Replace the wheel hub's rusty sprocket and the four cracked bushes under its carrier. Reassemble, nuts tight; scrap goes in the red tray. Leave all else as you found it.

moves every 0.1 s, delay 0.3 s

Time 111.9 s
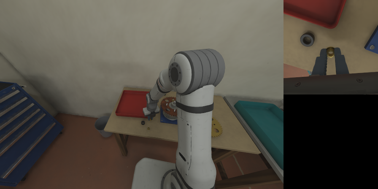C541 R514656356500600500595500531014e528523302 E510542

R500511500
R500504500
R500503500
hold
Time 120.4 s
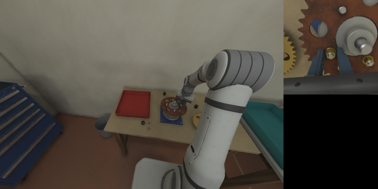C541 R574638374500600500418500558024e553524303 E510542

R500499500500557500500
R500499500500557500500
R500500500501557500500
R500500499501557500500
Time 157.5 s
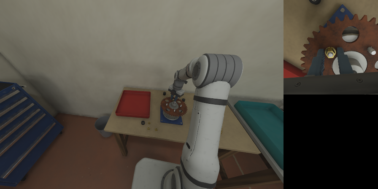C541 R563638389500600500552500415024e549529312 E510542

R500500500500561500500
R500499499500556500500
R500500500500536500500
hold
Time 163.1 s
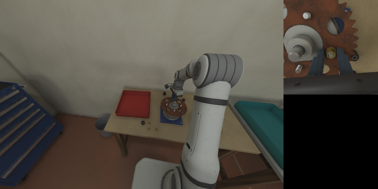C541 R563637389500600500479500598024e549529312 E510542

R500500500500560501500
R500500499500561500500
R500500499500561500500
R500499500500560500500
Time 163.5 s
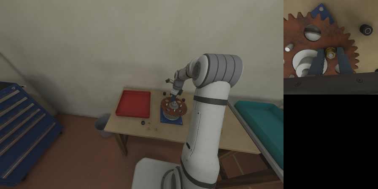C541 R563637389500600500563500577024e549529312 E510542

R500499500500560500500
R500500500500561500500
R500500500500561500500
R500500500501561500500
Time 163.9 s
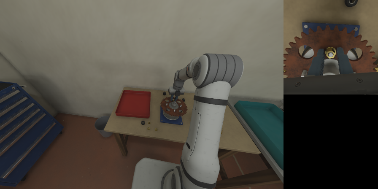C541 R563637389500600500599500488024e549529312 E510542

R500500500501561500500
R500499500500560501500
R500500500500560501500
R500500500500561500500
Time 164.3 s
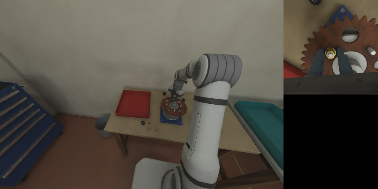C541 R563637389500600500562500421024e549529312 E510542

R500500499500561500500
R500500500500556500500
R500500500500536500500
hold
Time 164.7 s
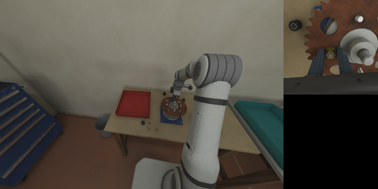C541 R563637389500600500466500406024e549529312 E510542

hold
hold
R500499500500500500476
R500499500500499500500
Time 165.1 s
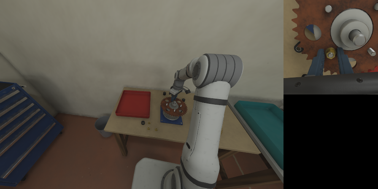C541 R563638389500600500423500437024e549529312 E510542

R500500500500497500500
R500500500500493500500
R500500500500482500500
R500500499500470500500
R500501499500456500500
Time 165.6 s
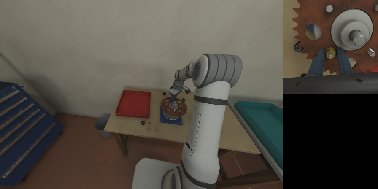C541 R563637389500600500425500434024e549529312 E510542

R500500499500445500500
R500500499500440500500
R500500499500440499500
R500500499500440499500
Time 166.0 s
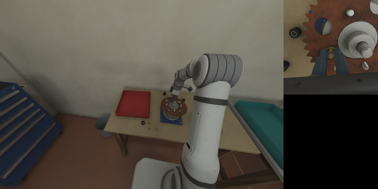C541 R563637390500600500467500406014e549529312 E510542

R500500499500439499500
R500501500500439500500
R500501500499439500500
R500501500499439499500
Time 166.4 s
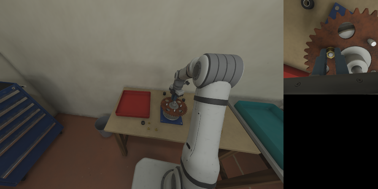C541 R563637389500600500553500415014e549529312 E510542

R500500500500440499500
R500500500500440500500
R500501500500439500500
R500501500500439499500
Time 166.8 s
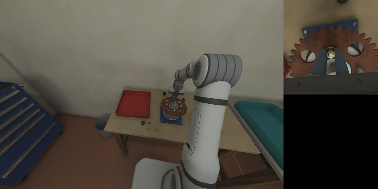C541 R563637390500600500599500488014e549529312 E510542

R500501500500439499500
R500501500500439499500
R500501500500440499500
R500501500500440499500
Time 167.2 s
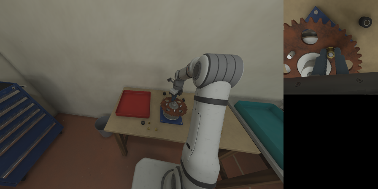C541 R563637390500600500579500562014e549529312 E510542

R500501500500439499500
R500501500500439500500
R500501499500439500500
R500501499500439499500
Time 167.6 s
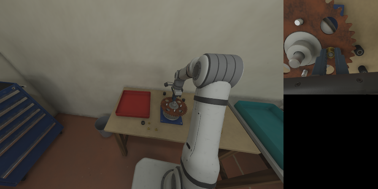C541 R563637390500600500501500600014e549529312 E510542

R500501499500443499500
R500501499500464500500
hold
hold
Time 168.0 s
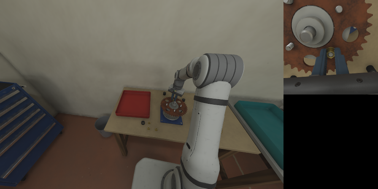C541 R563637390500600500416500554014e549529312 E510542

hold
R500500500500500500500
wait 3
R500500500500501500510
R500501499
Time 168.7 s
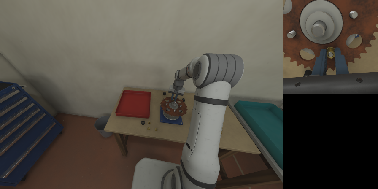C541 R563637390500600500406500535014e549529312 E510542

R500501499500503500500
R500500500500507500500
R500500500500518500500
R500500500500530500500
R500500500500544500500
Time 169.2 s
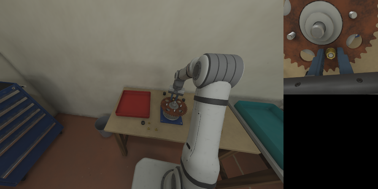C541 R563637389500600500407500537024e549529312 E510542

R500499500500555500500
R500499500500559500500
R500500500500560500500
R500500500500561501500
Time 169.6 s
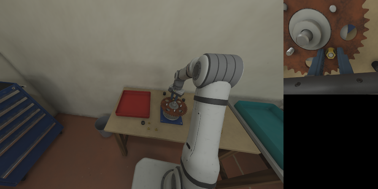C541 R563637389500600500439500579024e549529312 E510542

R500500500500561501500
R500499499500561500500
R500500499500561500500
R500500500500560500500
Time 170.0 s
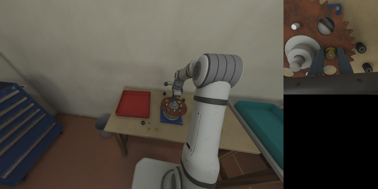C541 R563637389500600500523500597024e549529312 E510542

R501500500500560500500
R500500500500561500500
R500500500500561500500
R500500500500560500500
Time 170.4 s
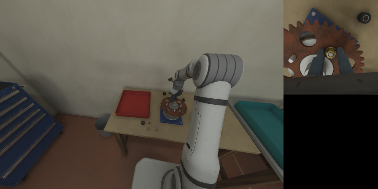C541 R563637389500600500585500552024e549529312 E510542

R500500500500560500500
R500499500501561500500
R500499500501561500500
R500500499500561501500
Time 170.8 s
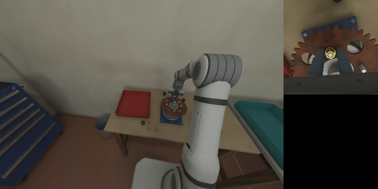C541 R563637389500600500590500456024e549529312 E510542

R500500500500560501500
R500500500500560500500
R499500500500561500500
R500500500501561500500
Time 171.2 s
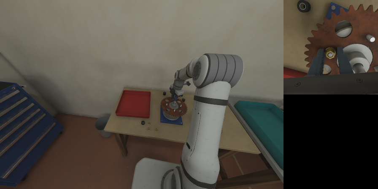C541 R563637389500600500521500402024e549529312 E510542

R500499500501556500500
R500499499500536500500
hold
R500500500500502500500
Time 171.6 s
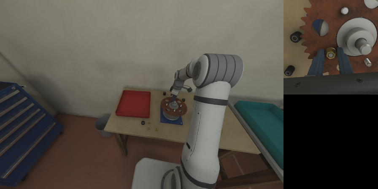C541 R563637389500600500438500422024e549529312 E510542

hold
R500500500500500500476
hold
R500500500500499500500
R500500500500496500500
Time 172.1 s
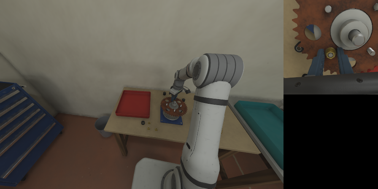C541 R563637389500600500422500437024e549529312 E510542

R500500500500493500500
R500500500500482500500
R500500500500470500500
R500500500500456500500
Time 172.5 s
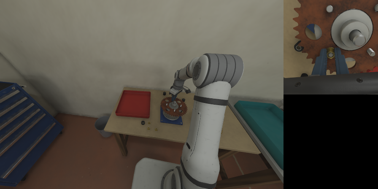C541 R563637389500600500424500435014e549529312 E510542

R500500500500446500500
R500500500500441500500
R500500500500439500500
R500500499500439499500
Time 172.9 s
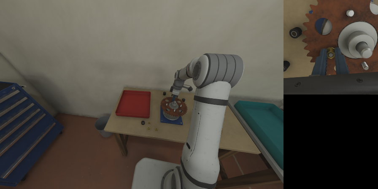C541 R563637390500600500467500406014e549529312 E510542

R500500499500439499500
R500500499500439500500
R500500499499440500500
R500500499499440499500
